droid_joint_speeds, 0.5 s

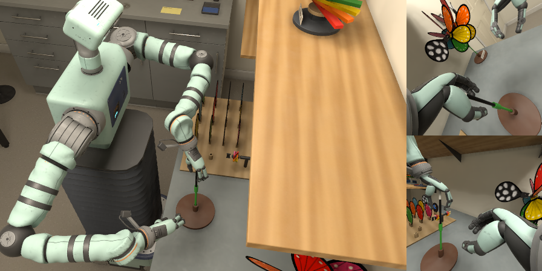R joints -26 63 20 119 130 -53 3, 333 -342 1025, 5 69 -72, 96 18 23, 26, tips 13 20 104, 20 59 106, 5 58 105. L joints 93 14 -80 98 78 -84 96, 382 -163 1027, -1 5 -100, -79 61 4, 33, tips 12 -17 104, 21 -62 105, 5 -62 105. Torso joints 317. Base. Camera 468 -821 1994, -7 65 -75, 99 14 3

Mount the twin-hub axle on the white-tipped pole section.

[0.00, 0.00, 0.00, 0.00, 0.00, 0.00, 0.00, 0.68, 0.000, 0.000, 0.000, 0.000, 0.000, 0.000, 0.000, 0.000, 0.000, 0.19, 0.09, 0.14, 0.03, 0.28, -0.10, -0.03, 0.58, 0.000, 0.000, 0.000, 0.000, 0.000, 0.000, 0.000, 0.000, 0.000, 0.000, 0.000, 0.000, 0.000]
